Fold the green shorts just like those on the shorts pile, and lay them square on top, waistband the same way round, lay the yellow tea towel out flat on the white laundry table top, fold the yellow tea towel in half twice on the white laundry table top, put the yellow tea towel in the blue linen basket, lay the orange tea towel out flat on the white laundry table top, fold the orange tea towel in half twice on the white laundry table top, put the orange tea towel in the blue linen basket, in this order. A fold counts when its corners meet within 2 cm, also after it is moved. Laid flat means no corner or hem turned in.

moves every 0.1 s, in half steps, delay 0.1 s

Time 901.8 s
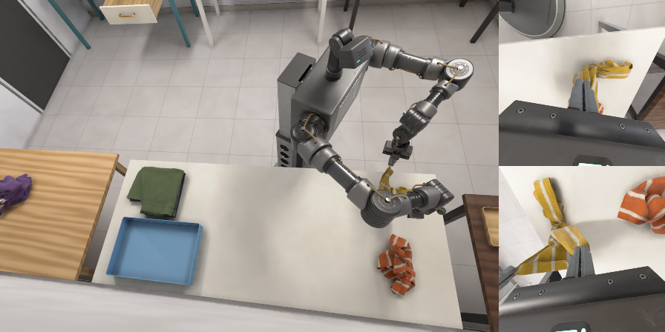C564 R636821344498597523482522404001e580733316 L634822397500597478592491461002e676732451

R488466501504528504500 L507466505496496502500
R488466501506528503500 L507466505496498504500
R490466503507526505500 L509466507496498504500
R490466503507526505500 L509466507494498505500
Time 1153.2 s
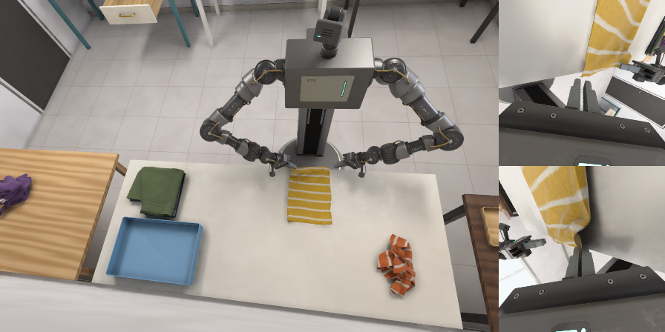C564 R522863416574567493434574507003e418785437 L575861415426567508433426507000e682784409

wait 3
R500500502500500500490 L501500510500500496516
L502502518499500492533
R500500504 L500512520499498490500
R501500506 L495522515501498490518
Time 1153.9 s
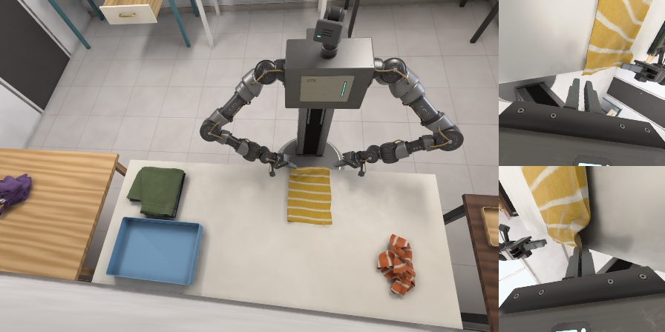C564 R522863416574567493434575507003e418785438 L575861417428570507431428507025e681785409

R501500508 L487532509
R501500506 L482532504500500498500
R500500504 L478522500
R500500504 L481508496
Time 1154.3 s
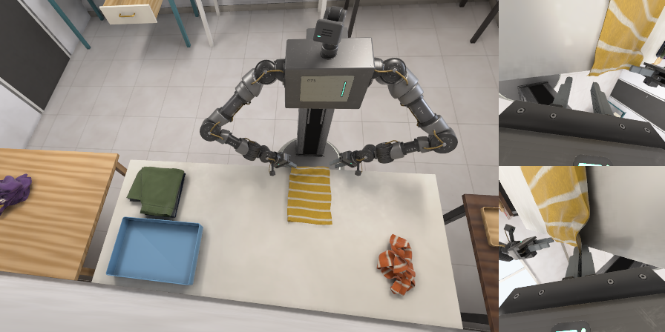C564 R522863418574567493434575507003e418786438 L572868419431572507428431507036e676789408

L488502497
hold
hold
L500500500
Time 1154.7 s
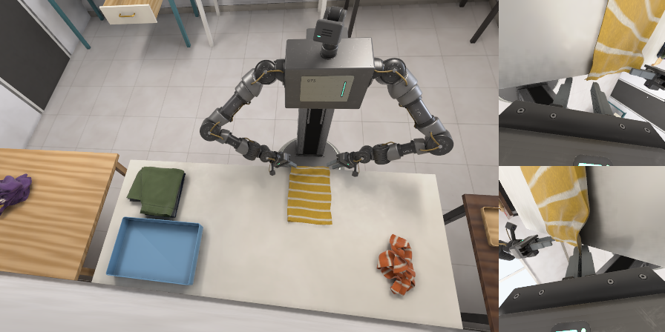C564 R522863418574567493434575507003e418786438 L570868418431572507428431507036e675790407

hold
L496500496
L493500495
L489500493
L487500495
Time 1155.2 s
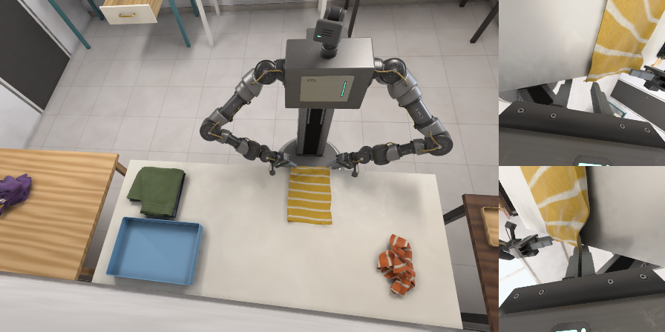C564 R522863418574567493434575507003e418786438 L569868417431572507428431507036e674790406

L488498497
L490498499
L488500499
L488500499
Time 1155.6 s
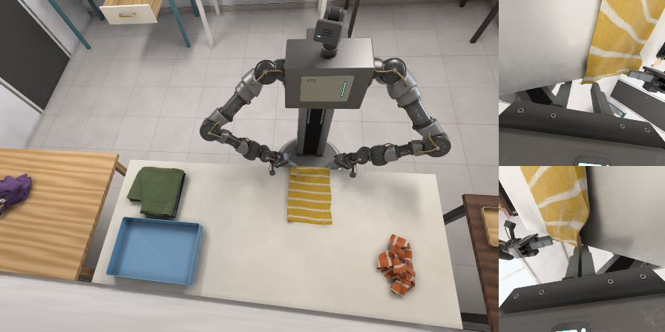C564 R522863418574567493434575507003e418786438 L566868417431572507428431507036e672791405

L488500501
L488500501
L488500501
L488500501
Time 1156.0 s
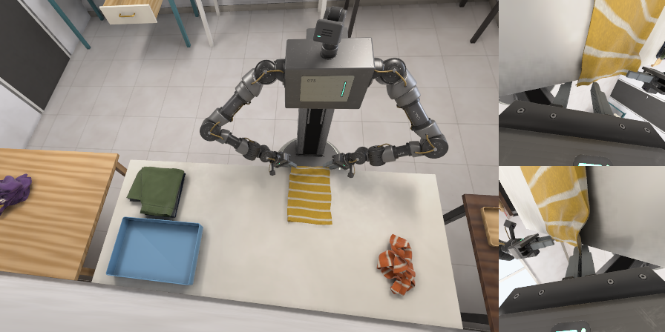C564 R522863418574567493434575507003e418786438 L564868417431572507428431507036e669792404

L488500501
L490500501
L494500501
hold
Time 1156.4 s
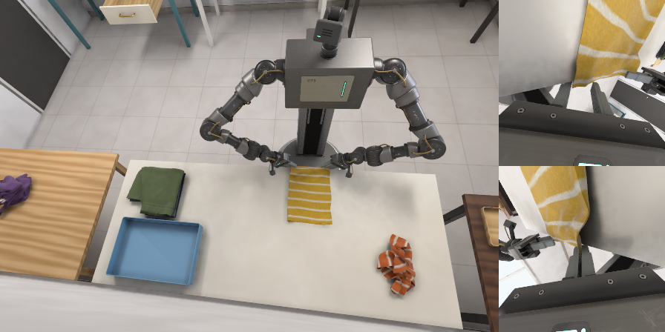C564 R522863418574567493434575507003e418786438 L562868417431572507428431507036e668793404

hold
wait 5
L502498500500500500494
L504496500
L506494499500500500494
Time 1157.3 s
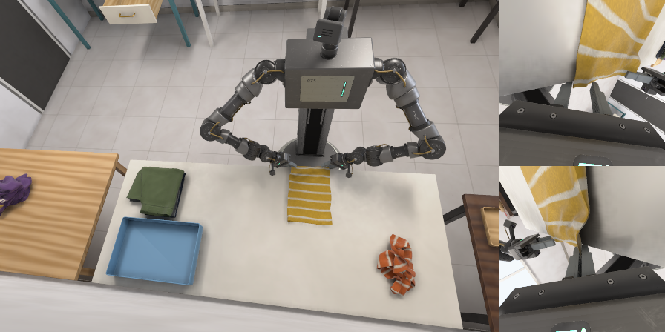C564 R522863418574567493434575507003e418786438 L562868417431572507428431507030e668793404

L506494499500500502494
L502496502500502502494e502492496
L500498502500502500494
L498500500500500500494
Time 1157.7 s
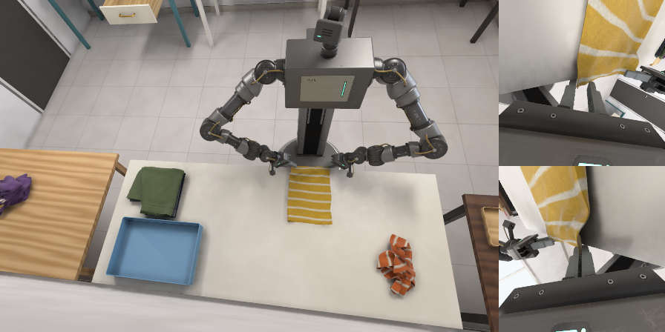C564 R522863418574567493434575507003e418786438 L563867417431572507429430507018e669792403

L500500500500500500494
L500500500500500500494
L500500498500500500496
L500500500500500500497
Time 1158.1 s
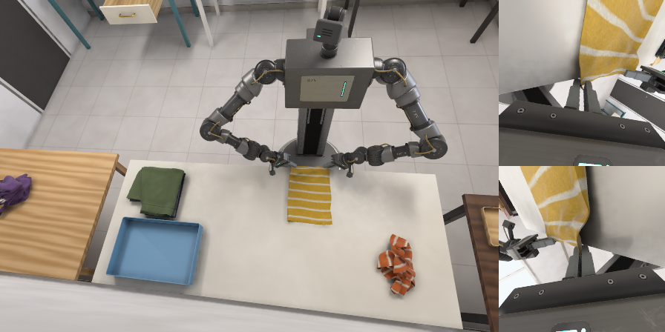C564 R522863418574567493434575507003e418786438 L563867417431572507429430507006e669792403

hold
L502502500500500498497
hold
R500500500
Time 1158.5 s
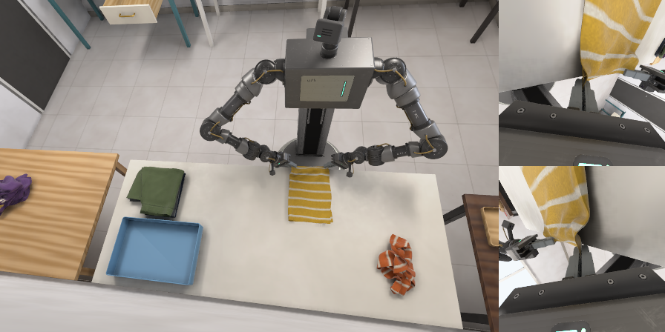C564 R522863418574567493434575507003e418786438 L563867418431572508429430507003e669791403

hold
hold
R500496496506506497500 L499496490504494502504
R499490492512512495500 L500490484512488503500
R499486486519518492500 L500480476521482506500
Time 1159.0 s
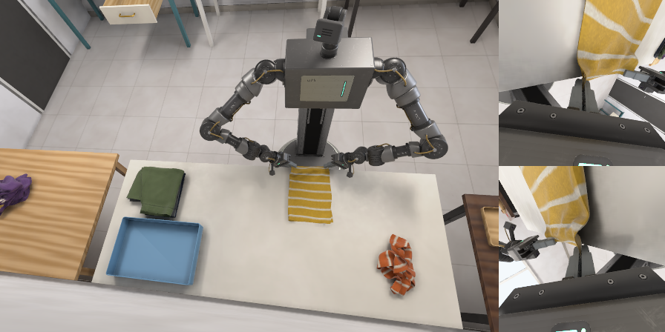C564 R522862417575566493435575512003e417785439 L563866417430571508429429502003e669791403

R498482482525522491500 L499472470525476508500
R498478478527524489500 L501466466525474508500
R500476476527526489500 L501468472529476509500
R500476476529526487500 L499470472531476509500
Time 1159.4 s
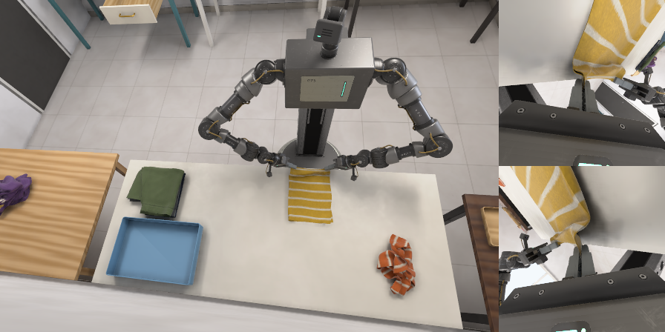C564 R521858413579561492445575537003e416784440 L563860410424565509435428476003e673788403

R498474476529524487500 L499470470531478509500
R495474474531522485500 L499470470531478511500
R497472472530520483500 L499470470531480511500
R497472472530518481500 L501470472531482511500
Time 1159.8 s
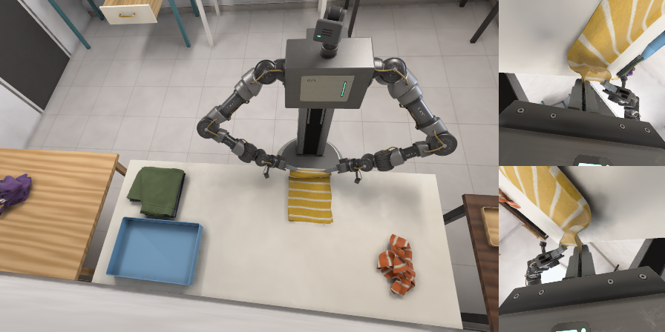C564 R521852408584554491461570561003e415783440 L562853404418557510446432451003e675786404

R495470472530518483500 L501470472533482511500
R495470470530518483500 L501470472533480511500
R495470470528518483500 L501470470533480511500e508492501
R495468468530518481500e496494498 L501470468533480511500
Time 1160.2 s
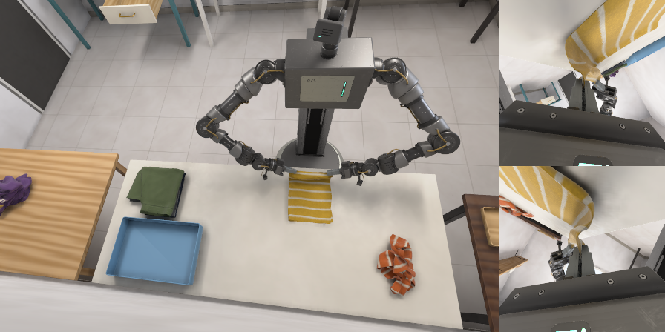C564 R521846402589545491479558578003e415782440 L562847398413547511459442429003e677785405

R495466466530518481500 L503468468533480509500
R494464464532516483500 L503466466535482509500
R496460464533514485500 L503462466535484509500
R496458464533514487500 L502458464535486507500
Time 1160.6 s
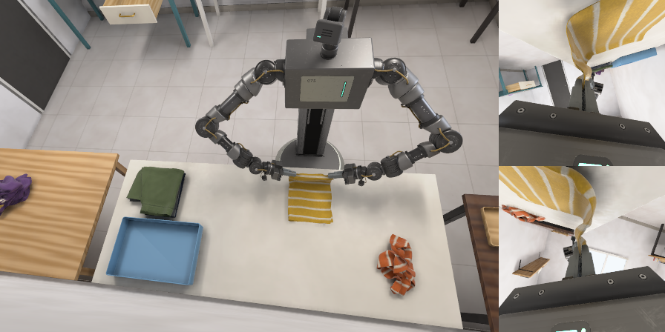C564 R520839394593535490495540591003e414781439 L562840391408538511473460412003e678784405

R494456464533512487500 L502456462535488507500
R494454462535512484500 L502456460537488506500
R494456458535512484500 L500458460537488506500
R494466458535512486500 L502466458537488506500
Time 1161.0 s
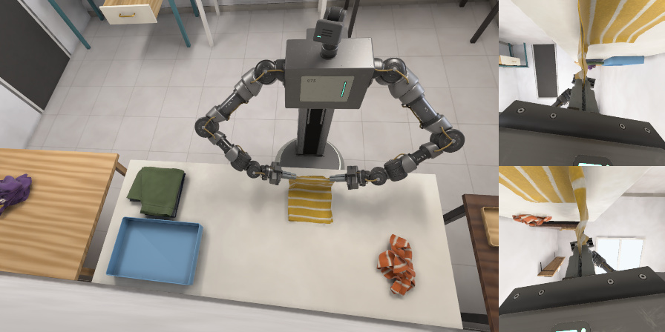C564 R520829387596527489506517598003e415780438 L561830383406531512483483403003e678782404

R494478458535512486500 L502476458537488504500
R494494458536512494500 L502494456536486498500
R494508456536512502500 L500508456533486491500
R493520454537512506500 L502522456533486485500
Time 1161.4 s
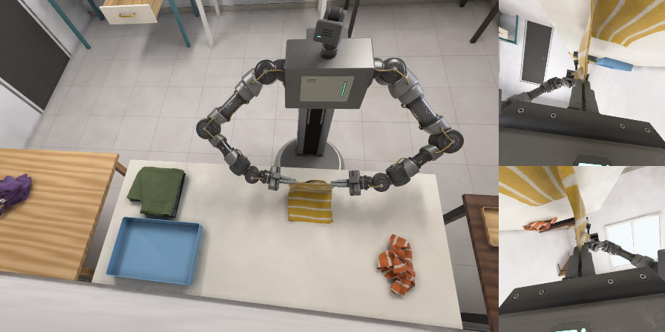C564 R519827378596526488515490598003e417781435 L561828374405528510492509401003e676782402

R493530454537512508500 L501530454534486483500e476492476
R494538456537512510500 L501538454534488483500
R492540459537512510500 L502540456532488483500
R492540459537514510500 L504540459534486481500
